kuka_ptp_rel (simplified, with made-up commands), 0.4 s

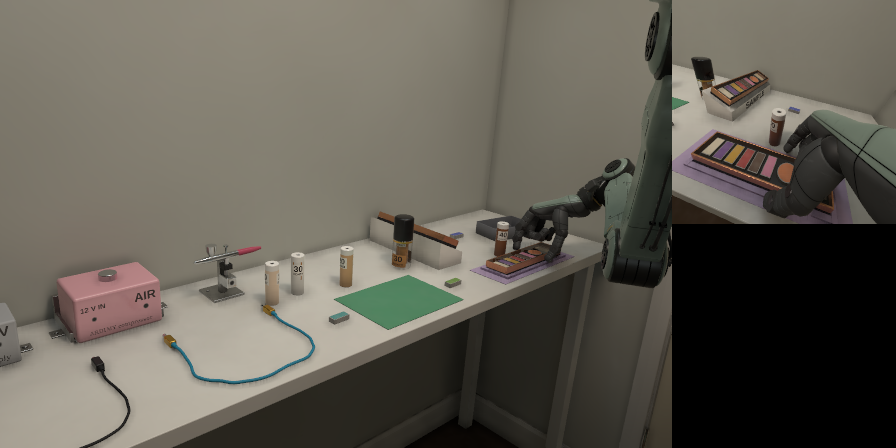R joints 75 16 95 47 -102 -36, 363 -387 810, 15 41 -90, 96 -29 3, 47, tips 19 11 149, 19 101 150, 8 53 89, -13 48 79. Torso joints 587. Base. Camera 14 966 1280, 55 -78 -31, -81 -58 3

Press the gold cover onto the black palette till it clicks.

PTP_REL {A1 -0.02, A2 0.24, A3 1.63, A4 0.32, A5 -1.26, A6 1.43}
GRIP(35.6)
SET_thumb({thumb_x 0.2, thumb_y 9.1, thumb_z 0.0})
SET_index({index_x 0.1, index_y -8.0, index_z 0.0})
